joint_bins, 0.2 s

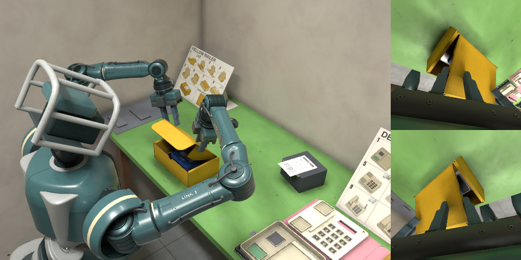R joints 108 26 -90 88 -66 80 -90, 479 -20 973, 2 34 -94, -45 -84 -31, 33. L joints 114 43 -100 90 122 -82 69, 487 154 971, -1 -34 -94, 40 -86 31, 33. Torso joints 255. Base. Camera -250 -874 1816, 52 63 -57, 77 -64 0

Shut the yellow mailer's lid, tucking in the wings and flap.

121 134 125 145 120 118 137 73 122 137 125 147 121 139 134 71 129 128 128 128
